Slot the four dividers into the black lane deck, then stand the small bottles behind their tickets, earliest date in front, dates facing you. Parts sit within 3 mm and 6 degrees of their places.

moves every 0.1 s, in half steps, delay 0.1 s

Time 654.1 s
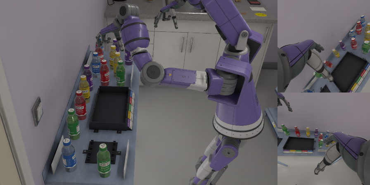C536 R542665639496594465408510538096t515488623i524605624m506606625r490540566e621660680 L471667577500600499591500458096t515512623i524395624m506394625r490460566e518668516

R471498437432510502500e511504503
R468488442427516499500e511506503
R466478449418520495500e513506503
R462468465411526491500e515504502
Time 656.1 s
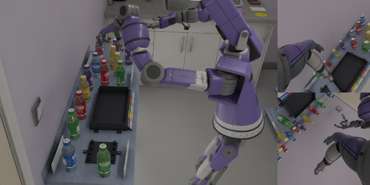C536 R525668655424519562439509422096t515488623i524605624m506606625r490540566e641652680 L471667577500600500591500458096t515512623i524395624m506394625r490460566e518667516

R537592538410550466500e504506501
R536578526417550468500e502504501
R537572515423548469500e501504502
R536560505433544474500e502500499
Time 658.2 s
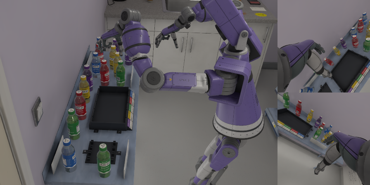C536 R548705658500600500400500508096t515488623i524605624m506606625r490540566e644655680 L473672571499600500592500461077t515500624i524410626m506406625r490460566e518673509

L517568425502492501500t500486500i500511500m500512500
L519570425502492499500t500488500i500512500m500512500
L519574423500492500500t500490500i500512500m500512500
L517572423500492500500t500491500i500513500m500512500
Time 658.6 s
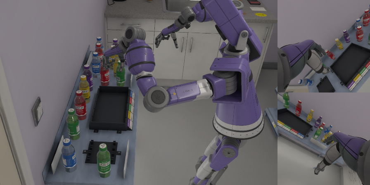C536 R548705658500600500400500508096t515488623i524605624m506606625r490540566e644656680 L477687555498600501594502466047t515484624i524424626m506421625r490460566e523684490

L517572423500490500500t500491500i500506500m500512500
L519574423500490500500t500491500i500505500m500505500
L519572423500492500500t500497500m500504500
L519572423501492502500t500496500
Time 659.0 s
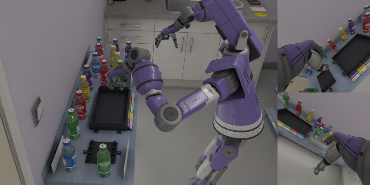C536 R548705658500600500400500508096t515488623i524605624m506606625r490540566e644656680 L481703538497600501596503473024t515474624i524435626m506435625r490460566e535690471

L519572423501492502500t500498499i500503499m500503499r500500499
L519572423500490500500t500492498i499505498m500505498r500500498
L519572425500490500500t500499500i500501500m500501500r500499500
L519572423501492502500i500498501r500500501
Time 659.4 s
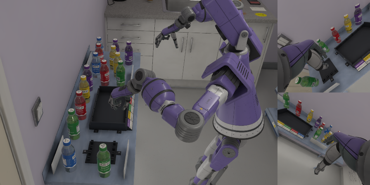C536 R548705658500600500400500508096t515488623i524605624m506606625r490540566e644656680 L485719521496600501598504479016t515469624i524439625m506438625r490460566e553681453

L519572423501492502500r500500501e553424475
L517572423501492502500m500499500
L516568427502492501500
L517566431500492500500
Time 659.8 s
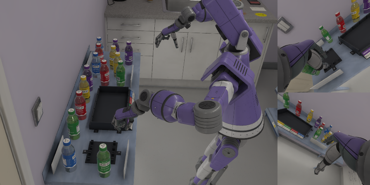C536 R548705658499600500400499508096t515488623i524605624m506606625r490540566e644655680 L489735504494600500599506486018t515470624i524437626m506437625r490460566e564665447

L515558438501492502500
R500500500 L513550449501494502500
L509536464500496500500
L505522480
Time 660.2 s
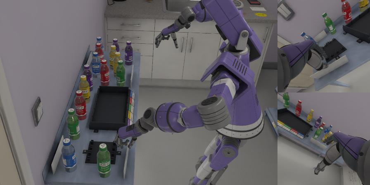C536 R548705658500600500400500508096t515488623i524605624m506606625r490540566e644655680 L492747492493600501599507490018t515470624i524437626m506437625r490460566e568661446

L502512491498498501500
hold
L500498500500500500500
hold
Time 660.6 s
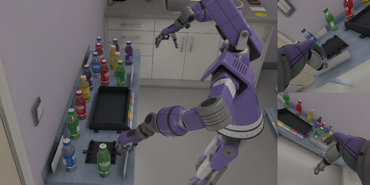C536 R548705658500600500400500508096t515488623i524605624m506606625r490540566e644655680 L493751488493600500599507492018t515470624i524437626m506437625r490460566e568662446

hold
hold
L500510500
L500518500
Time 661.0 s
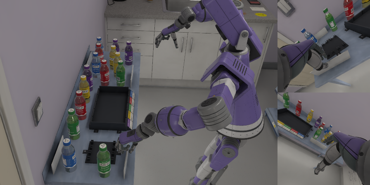C536 R548705658500600500400500508096t515488623i524605624m506606625r490540566e644655680 L493751488493600500599507492018t515470624i524437626m506437625r490460566e568661446

L500524500
L500524500t500497500i500504499m500502500
L500520500t500495500i500506499m500504500
L500516500i500506500
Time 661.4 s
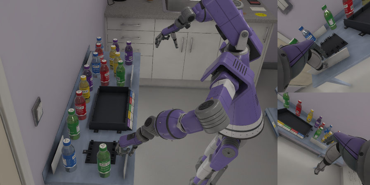C536 R548705658500600500400500508096t515488623i524605624m506606625r490540566e644655680 L493756488493600501599507492016t515469624i524439625m506438625r490460566e567664446

L498508501t500495500i500504500m500504500
L498504501t500496500i500504500m500504500
Lt500496500i500505500m500504500
Lt500496500i500505500m500504500
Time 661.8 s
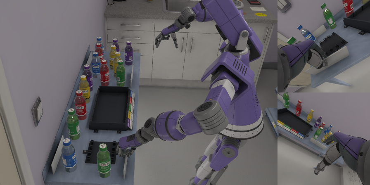C536 R548705658500600500400500508096t515488623i524605624m506606625r490540566e644655680 L493758488493600501599507492004t515463624i524444625m506443625r490460566e566666446

Lm500504500
Lt500500499i500500499m500505500
L502492499t500496499i499503499m500501500
L500482500t501490497i499505498m500502498r500500498
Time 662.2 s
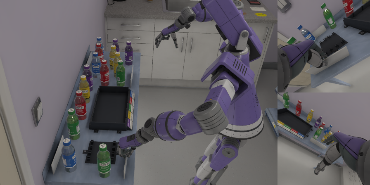C536 R548705658500600500400500508096t515488623i524605624m506606625r490540566e644655680 L493758488493600501599507492002t515463625i524446626m506447626r490460566e566666446

L497462503500502500500t501485495i498507498m500503497r500500497
L497444511500506500500t501485495m500505497
L490440534500520500500i498507497r500500497
L480446557498534501500i498508497r500500497
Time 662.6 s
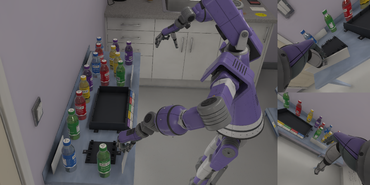C536 R548705658500600500400500508096t515488623i524605624m506606625r490540566e644655680 L492748490493600501599507488000t515461624i524447626m506446625r490460563e568661446

L470462582498548501500
L465478600498560501500m499506497r500500497
L462488607498566501500
L461490612499568502500r500499497
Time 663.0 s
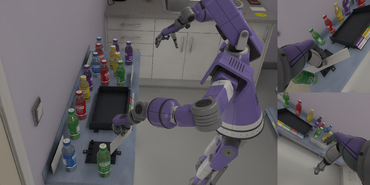C536 R548705658500600500400500508096t515488623i524605624m506606625r490540566e644655680 L486741509494600501587506452000t515461624i524447626m506446625r490460560e562665448

L461492612499568502500e441648549
L460494614499570502500e426632580
L461496618499570504500t502487495r500499498
L464500613499566504500
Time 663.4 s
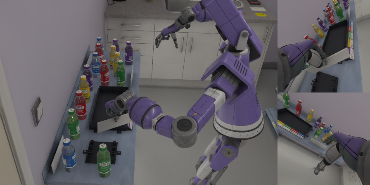C536 R548705658500600500400500508096t515488623i524605624m506606625r490540566e644655680 L477740533494600504552506415000t515461624i524447626m506446625r490459558e548695459

L465502609499564504500
L467506600499560504500r500499499
L474512579499548504500
L481518555499532502500
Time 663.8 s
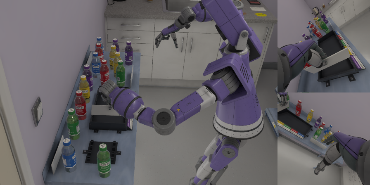C536 R548705658500600500400500508096t515488623i524605624m506606625r490540566e644655680 L470740554495600506512507401000t515461624i524447626m506446625r490458556e532706485

L491518527499516502500
L498516509
L500510500500500500500
hold
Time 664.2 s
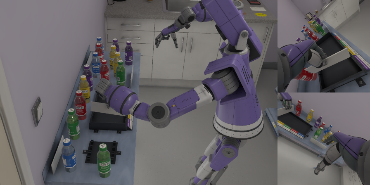C536 R548705658500600500400500508096t515488623i524605624m506606625r490540566e644655680 L468744562495600506497506400000t515461624i524447626m506446625r490457555e528706496

hold
hold
hold
L501502498503494497500
L501506498504488493500
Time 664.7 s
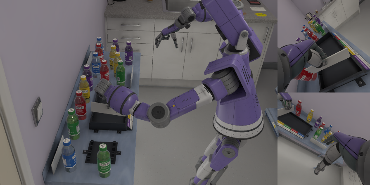C536 R548705658500600500400500508096t515488623i524605624m506606625r490540566e644655680 L468745562495600506497506400000t515461624i524447626m506446625r490457555e528706496

L502512499
L500516500501496498500
L500520500
L500520500
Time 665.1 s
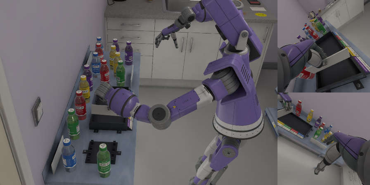C536 R548705658500600500400500508096t515488623i524605624m506606625r490540566e644655680 L468747561498600508503508400000t515461624i524447626m506446625r490457555e529708495

L504516501
L506510500
L502510499
L498514501501500498500
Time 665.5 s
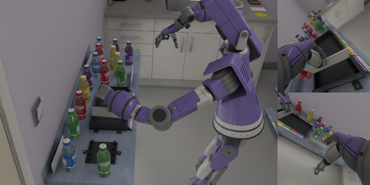C536 R548705658500600500400500508096t515488623i524605624m506606625r490540566e644655680 L469751561498600508503508400000t515461624i524447626m506446625r490457555e529709495

L496520501500500494500
L496522499500500492500
L496522499
L498518501499500498500
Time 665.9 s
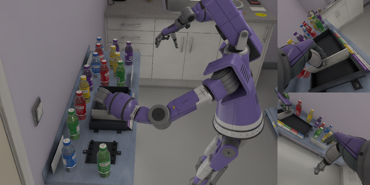C536 R548705658500600500400500508096t515488623i524605624m506606625r490540566e644655680 L468754561502600509503509400000t515461624i524447626m506446625r490457555e529710498

L498510501
hold
L500500500
hold
hold
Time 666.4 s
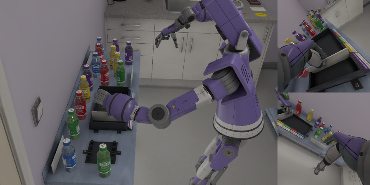C536 R548705658500600500400500508096t515488623i524605624m506606625r490540566e644655680 L468757561503600509503509400000t515461624i524447626m506446625r490457555e529711499

Lt501493498i499503499m500503498
L500498500t500501500i500501500m500501500
L500496500i500499500m500499500
L500496500t500501500i500498500m500498500
L500492500t500501500i500497500m500497500
L500484500t500502500i500497500m500497500
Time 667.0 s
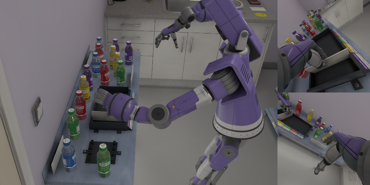C536 R548705658500600500400500508096t515488623i524605624m506606625r490540566e644655680 L468756561503600509504508400003t515463625i524446626m506445625r490457555e529710499

L500466500t500507500i500491500m500493500r500501504
L500448500498500501500t500506500r500503506
L500424500496500501500r500503507
L501408502494502502500i500498500r500501506
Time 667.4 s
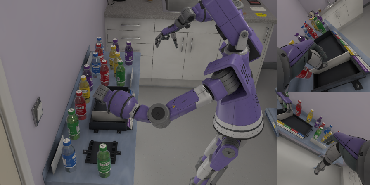C536 R548705658500600500400500508096t515488623i524605624m506606625r490540566e644655680 L468749561503600508504508400015t514468624i524439626m506438625r490459559e528708498

L501398502492502502500t501500500r500500505e482450496
L501396502492500502500
L500406500494500502500
L502422499494500502500
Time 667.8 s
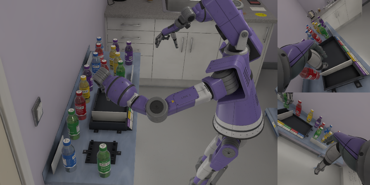C536 R548705658500600500400500508096t515488623i524605624m506606625r490540566e644655680 L468731562501600504503504400018t515470624i524437626m506437625r490460565e524698497

L501448502
L501470502
L500488500
hold
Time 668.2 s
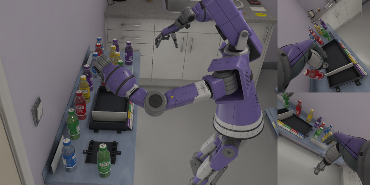C536 R548705658500600500400500508096t515488623i524605624m506606625r490540566e644655680 L468716562500600500503500400018t515469624i524437626m506437625r490460566e522693499

hold
hold
B504499502
B514497509
B528495518
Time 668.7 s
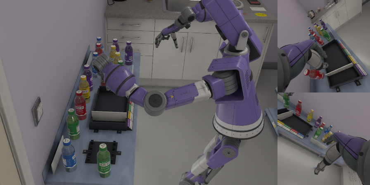C536 R548705658499600500400499508096t515488623i524605624m506606625r490540566e643655681 L468715561500600501503501400018t515469624i524437626m506437625r490460566e522692499

R493504504499500498500 B542493527
B552492533
B557491536
B558491536
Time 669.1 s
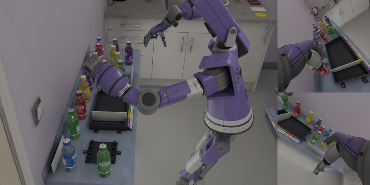C536 R527705662500600500400500500096t515488623i524605624m506606625r490540566e621655691 L454715560500600500511500401018t515469624i524437626m506437625r490460566e513692501

B552492533
B543493527
R503498497 B530495520
B514498510
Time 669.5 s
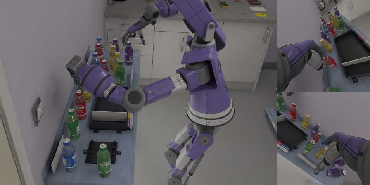C536 R497706665500600500400500490096t515488623i524605624m506606625r490540566e588655704 L434716556500600500521500402018t515469624i524437626m506437625r490460566e500692503

hold
hold
hold
hold
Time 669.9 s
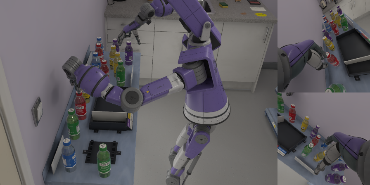C536 R493705665500600500401500489096t515488623i524605624m506606625r490540566e582655705 L433715554500600501522501403018t515469624i524437626m506437625r490460566e498692503

hold
hold
hold
hold
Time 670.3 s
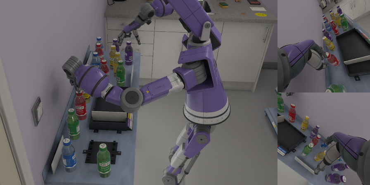C536 R492705665500600500401500489096t515488623i524605624m506606625r490540566e582655705 L432715554500600500522500403018t515469624i524437626m506437625r490460566e498692503

hold
Ri500498501
R500504500t500506501i500491501m500494500
R502508499t500511501i500486501m500488500
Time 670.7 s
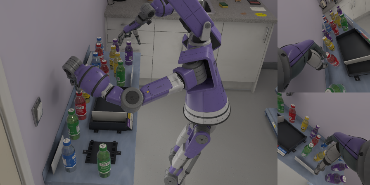C536 R492705665500600500401500489096t515488623i524605624m506606625r490540566e582655705 L432715554500600500522500403018t515469624i524437626m506437625r490460566e498692503

R502510501500502500500t500511501i500488500m500488500e499514502
R501510502t500512500i500490499m500488500e502520506
R501518504501502502500t500513500i500489500m500488500e503522505
R503528503501502502500t500513500i500488500m500488500e503524505
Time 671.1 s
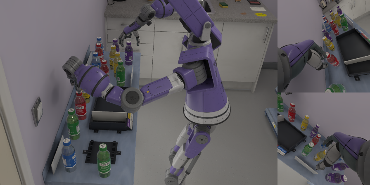C536 R493707665500600500401500490076t515500624i524590625m506593625r490540566e582658706 L432715554500600500522500403018t515469624i524437626m506437625r490460566e498692503

R505532503499504502500t500513500i500487500m500488500
R505534503t500512500i500488500m500488500
R505538503501504502500t500510500i500488500m500488500
R503544505501506502500t500509500i500489500m500488500
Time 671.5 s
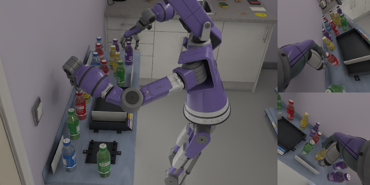C536 R494714666498600500400498492046t515516624i524575625m506578625r490540566e583662707 L432715554500600500522500403018t515469624i524437626m506437625r490460566e498692503

R505548505501506502500t500509500i500495500m500489500
R505548505501506502500t500509500i500496500m500495500
R505548505499506502500t500503500i500498500m500496500
R505550505499504502500t500504500
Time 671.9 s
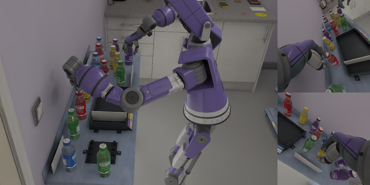C536 R494722667497600500400497495025t515525624i524565625m506566626r490540566e584666707 L432715554500600500522500403018t515469624i524437626m506437625r490460566e498692503

R505552505501504502500t500504499i500497499m500496499r500500499e501526502
R505550505501506502500t500502500i500499500m500499500r501500500e501528502
R505548505501506502500r501500500
R505546505501504502500r500500501
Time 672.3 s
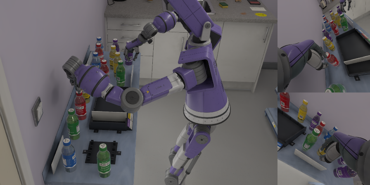C536 R495735668496600500400496500016t515531624i524562625m506562625r490540566e584671708 L432715554500600500522500403018t515469624i524437626m506437625r490460566e498692503

R505540505501504502500i500501500r499500500
R505538503499504502500
R503536503499504502500
R503532503501504502500
